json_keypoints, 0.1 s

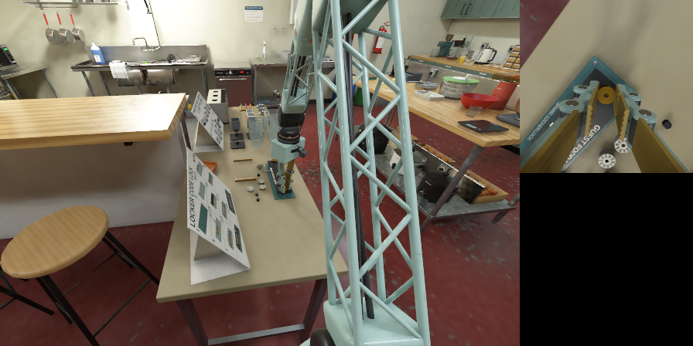R 645 -320 57, 0 0 -100, -18 98 0, 24. Base. Head -31 36. Camera 55 165 680, 69 -41 -59, -51 -86 0
{"arm": {"points": [645.4, -319.5, 177.1, 648.9, -341.3, 57.2, 641.0, -298.4, 57.1]}, "base": [0.0, 0.0, 0.000], "head": [-0.538, 0.628]}

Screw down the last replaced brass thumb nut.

{"arm": {"points": [646.0, -318.8, 178.1, 644.0, -329.0, 58.1, 647.0, -309.0, 58.1]}}
